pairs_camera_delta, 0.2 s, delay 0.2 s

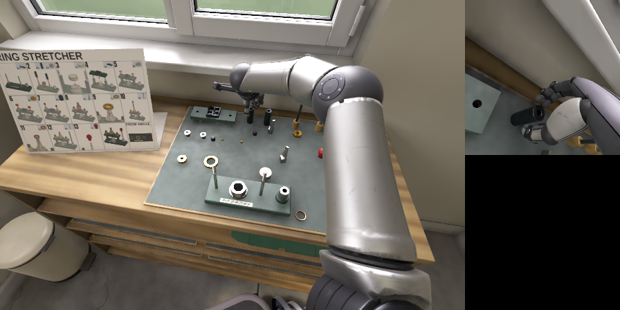R 64 -155 741, 0 63 78, 50 -68 54, 38, tips 13 14 104, 20 64 105, 5 64 105, -9 34 55. Base. Head -20 51. Camera 1348, 0 -62 -78

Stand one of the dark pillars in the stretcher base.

position x=+0 y=+4 z=+5 grip=-13 thumb thumb_x=+0 thumb_y=+6 thumb_z=+0 index index_x=+0 index_y=-8 index_z=+0 middle middle_x=+0 middle_y=-8 middle_z=+0 ring ring_x=+0 ring_y=+0 ring_z=+0 | base forward=+0 left=+0 turn_left=+0.0
